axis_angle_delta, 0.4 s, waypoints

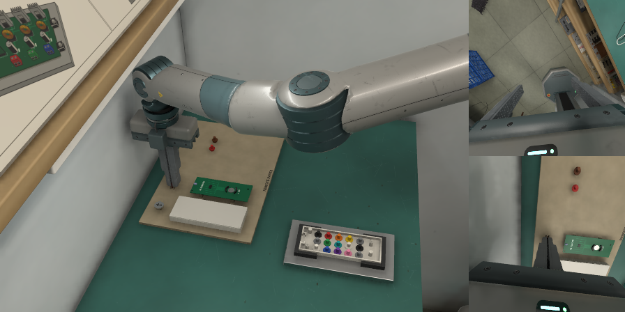R 419 -843 26, -1 -1 -100, -41 91 0, 2. L 414 155 324, 0 0 -100, 0 -100 0, 128. Base. Camera 921 -188 785, -55 -52 -65, -65 76 -5

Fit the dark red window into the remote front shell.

right position: -0.2 2.2 3.7; rotation: 0.82 -0.57 0.03 0.8; gripper: 0.0
left position: 0.0 0.0 0.0; rotation: -0.71 -0.70 -0.04 0.1
